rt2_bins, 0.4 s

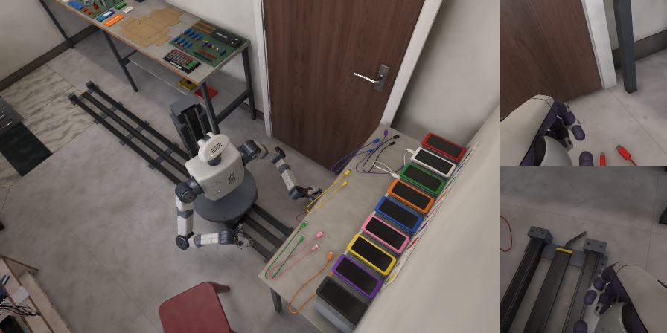R 365 -64 260, -51 44 -74, 86 21 -46, 11, tips 17 29 107, 17 66 108, 6 43 74, -10 40 66, -22 39 60. L 418 486 164, 34 22 -91, 19 -97 -16, 6, tips 17 -32 107, 18 -62 108, 7 -43 72, -10 -41 62, -21 -39 58. Base. Camera 1051 -301 2104, -49 25 -84, 59 80 -10

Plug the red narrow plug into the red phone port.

0 128 128 128 128 128 128 225 128 128 128 128 128 128 128 128 128 128 128 128 128 128 128 131 136 103 120 126 183 218 128 128 127 128 128 128 128 128 128 128 128 130 128 128 128 128 128 128
